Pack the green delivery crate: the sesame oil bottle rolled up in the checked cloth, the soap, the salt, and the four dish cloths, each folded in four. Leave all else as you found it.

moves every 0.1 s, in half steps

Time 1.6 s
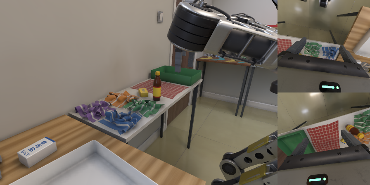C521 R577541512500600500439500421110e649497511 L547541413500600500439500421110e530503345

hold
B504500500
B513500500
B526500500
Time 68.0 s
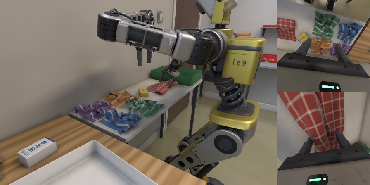C521 R550601545467592524425460553075e628519557 L510547465500600500442500418079e478503401

R497500503517500525500
R497500503516500521495
R500500500
R503504497503500503495
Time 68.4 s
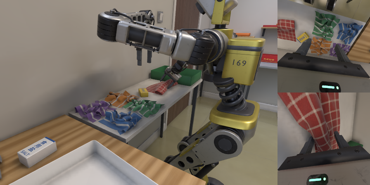C521 R550601545455583533432445548063e632522556 L510547465500600500442500418079e478503401

R504506496
R507506496500500500495
hold
R501500499500500500496
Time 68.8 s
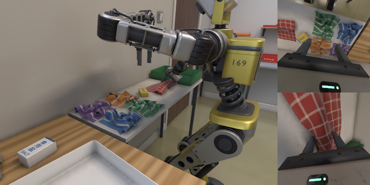C521 R551601545455583533432444548054e633523556 L510547465500600500442500418079e478503401

hold
R500500500500500500495
hold
R499500501500500500495
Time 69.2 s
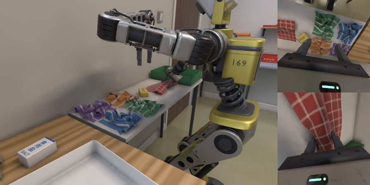C521 R551602545455583533432444548049e633523556 L510547465500600500442500418079e478503401

hold
hold
hold
R500500500496500496500
R500500500492500488500
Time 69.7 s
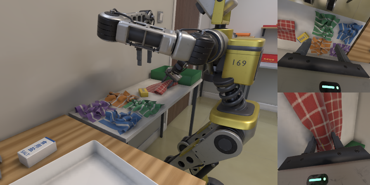C521 R551602545457585531431447549049e633523556 L510547465500600500442500418079e478503401

R497500500486498481500
R497500500483498475500
R499498499482500473500
R499498499480500472500
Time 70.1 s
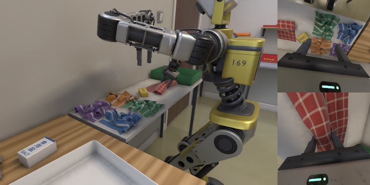C521 R550601545471593521423464554049e627519557 L510547465500600500442500418079e478503401

R499498499480500472500
R499498499482500473500
R499496499482500473500
R499496499480500475500
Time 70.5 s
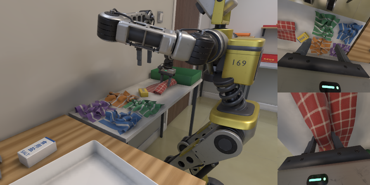C521 R550601545491599507418489557049e618517557 L510547465500600500442500418079e478503401

R499496499480502475500
R499498499482502473500
R499498499480500472500
R499498499480500472500
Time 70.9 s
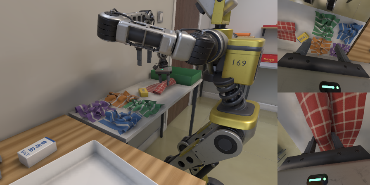C521 R550601544514598490420518557049e609517557 L510547465500600500442500418079e478503401

R500498500482500473500
R500498500482500473500
R499500499480500472500
R497500500482500473500
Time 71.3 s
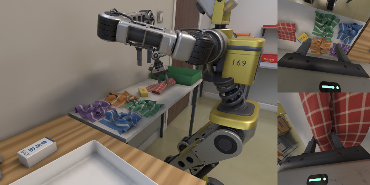C521 R550601544532592477425539553049e598520555 L510547465500600500442500418079e478503401

R499500499482500473500
R500498500482500473500
R500500500486500478500
R499500499490500485500
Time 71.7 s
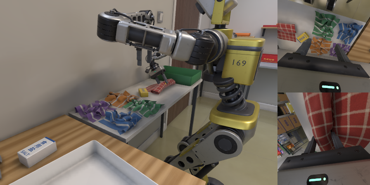C521 R549601544549580465435560546049e587526551 L509547465500600500442500418079e478503401

R500500500495500491500
R500498500
hold
hold
hold
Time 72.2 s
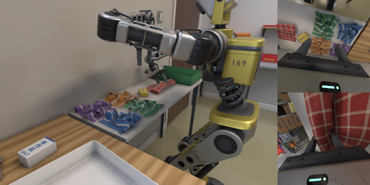C521 R549601544551578464436562545049e585527549 L510547465500600500442500418079e478503401

hold
R499496501499500499500
R499492501
R499492501500500500522
R499490501
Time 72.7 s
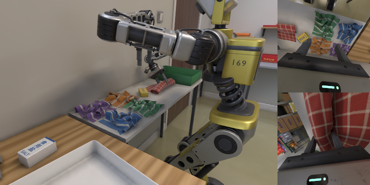C521 R549600544551578464437563545049e585527549 L509547465500600500442500418079e478503401

R499488501500500500535
R499488501501500501500
R497492503502500506500
R494486502510500515500
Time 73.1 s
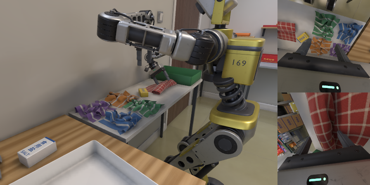C521 R549597545549579465435561546086e586525550 L509547465500600500442500418079e478503401

R493484504518500524503e541458519
R493484504521500530500
R494488505520500528500
R497492503518500527500
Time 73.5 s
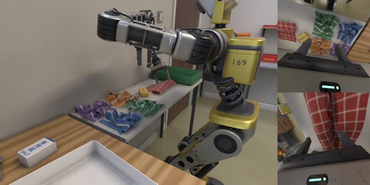C521 R547594546533592477425540553089e596517554 L510547465500600500442500418079e478503401

R500494500518500527500
R503494497518500527500
R506494495518500527500
R507494493517500525500
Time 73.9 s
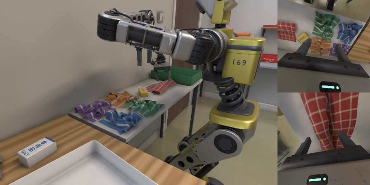C521 R548593545514599490420517557089e607513556 L510547465500600500442500418079e478503401

R509496495517500525500
R507498496518500527500
R506498498518500527500
R506498498517500525500
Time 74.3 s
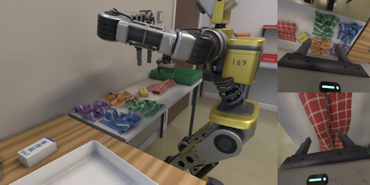C521 R549592544495600504419493558089e618513557 L510547465500600500442500418079e478503401

R504500496517500525500
R503502497518500524500
R503504497518500524500
R503506497517500525500
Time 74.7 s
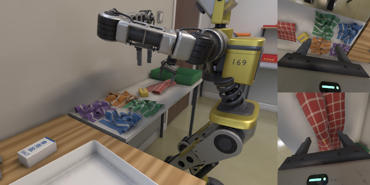C521 R550593543477596517422471555089e627515557 L510547465500600500442500418079e478503401

R504506499517500525500e534512496
R503504500516500524500
R501502499514500519500
R501502499508500512500
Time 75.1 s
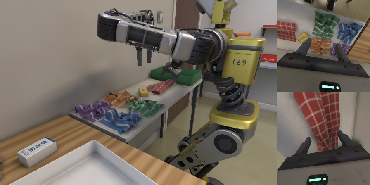C521 R550593543461588528428452551089e633518556 L510547465500600500442500418079e478503401

R500502500
hold
hold
R503492500498500494495
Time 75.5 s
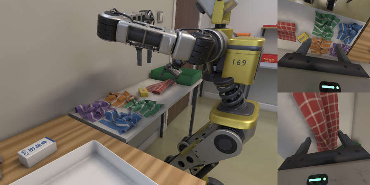C521 R550594543459587529429450550089e633518556 L510547465500600500442500418079e478503401

R507482499494500487500
R510476499488500481495
R511476498484500476500
R513482497483500475495
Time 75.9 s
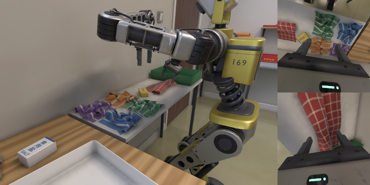C521 R553589543471593522424464554080e632515556 L510547465500600500442500418079e478503401

R513492497482500473500
R513504497479500470495e469482504
R513510497478500472500e462486502
R512516495480500475495
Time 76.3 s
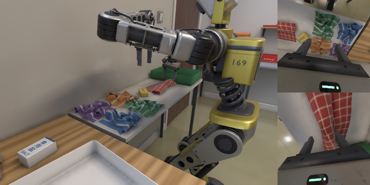C521 R555589542491599507419488557070e626511556 L509547465500600500442500418079e478503401

R510520496486500481500
R506520498492500488495
R503516500
R500514500500500500495
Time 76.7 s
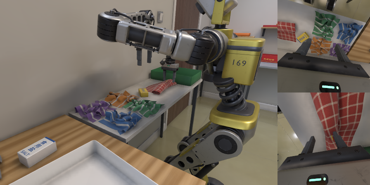C521 R557593542500600500418500558060e622512557 L510547465500600500442500418079e478503401

R500514500
R500512500500500500495
R500508500
R501510499499500499495
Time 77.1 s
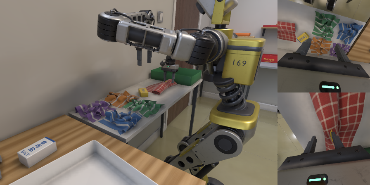C521 R556595542499600501418499558050e622513557 L510547465500600500442500418079e478503401

hold
R504510499499500499495
hold
R504510499500500497495
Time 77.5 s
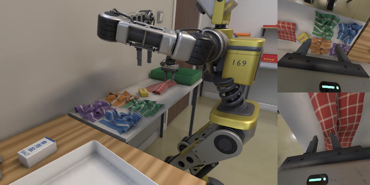C521 R556595542499600501418499558041e622513557 L510547465500600500442500418079e478503401

hold
R504510499497500497495
hold
R504510499497500497495
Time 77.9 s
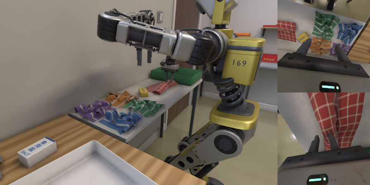C521 R556595542499600501418499557031e622513557 L510547465500600500442500418079e478503401

R503510500
R497512503500500497495
R493514507
R490512509497500497495
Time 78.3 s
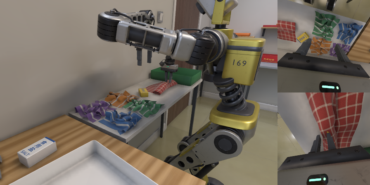C521 R555595543499600502418498557021e621513557 L510547465500600500442500418079e478503401

R487512512
R485512513499500499497
R485512513
R485510513
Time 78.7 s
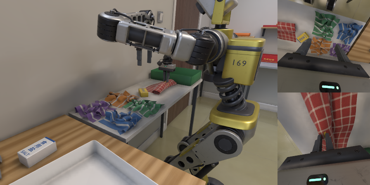C521 R551595545499600501418499557012e618513557 L510547465500600500442500418079e478503401

R485510513
R485510513
R486510515
R485510516
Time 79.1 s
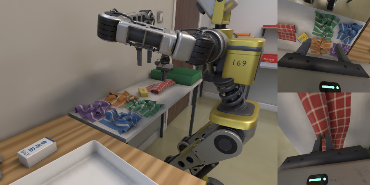C521 R548595548499600500418499557013e614513557 L510547465500600500442500418079e478503401

R485510516
R484512515
R484512515
R485512516
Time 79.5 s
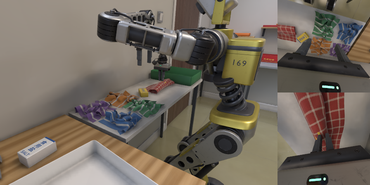C521 R543595551500600500418500557013e611514557 L510547465500600500442500418079e478503401

R485512516
R484512515e479498497
R484512515
R484512515
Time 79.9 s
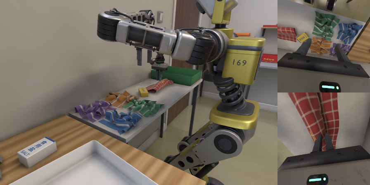C521 R539595554500600500418500557012e606513556 L510547465500600500442500418079e478503401

R485510513
R485510513
R487508512
R488506511
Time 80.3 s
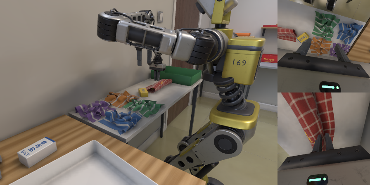C521 R536596556500600500418500557012e603514556 L510547465500600500442500418079e478503401

R493502507
hold
R499500501
hold
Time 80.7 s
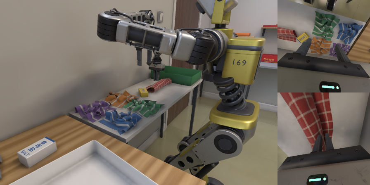C521 R535597557500600500418500557012e602515556 L510547465500600500442500418079e478503401

hold
hold
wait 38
R499490501
R497478503
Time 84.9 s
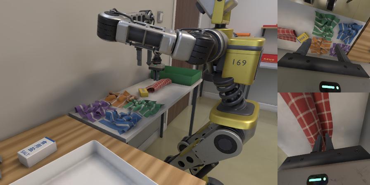C521 R535596557500600500418500557012e602515556 L510547465500600500442500418079e478503401

R500470500
R506470495
R522476483
R540484470
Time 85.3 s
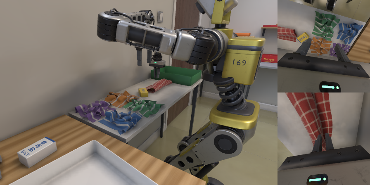C521 R537590556500600500418500557012e605512556 L509547465500600500442500418079e478503401

R552494465
R552504465
R546514470499502499500
R537518475
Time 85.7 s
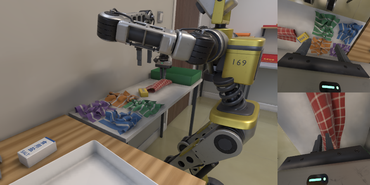C521 R547591549500600500418500558012e615512557 L510547465500600500442500418079e478503401

R521522487e511502501
R504524496
R494522502
R494518505
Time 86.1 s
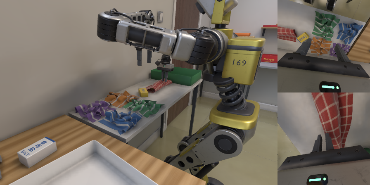C521 R549595547500600500419500558012e615513557 L509547465500600500442500418079e478503401

R493508507
R487500509
R482496510
R482494513
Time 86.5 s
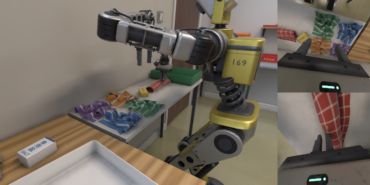C521 R547596549500600500419500558012e613513557 L510547465500600500442500418079e478503401

R482494513
R482496513
R482498513
R481500512
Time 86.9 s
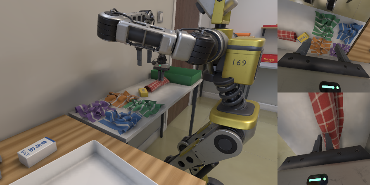C521 R543595552500600500419500558012e610513557 L510547465500600500442500418079e478503401

R481500512
R482502513
R484504512
R484504512
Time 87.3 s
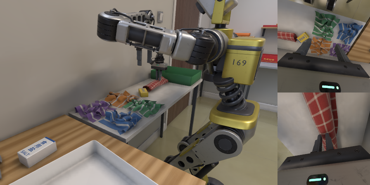C521 R539594554500600500419500558012e606514556 L510547465500600500442500418079e478503401

R482504513
R482504513
R485504513
R485504513
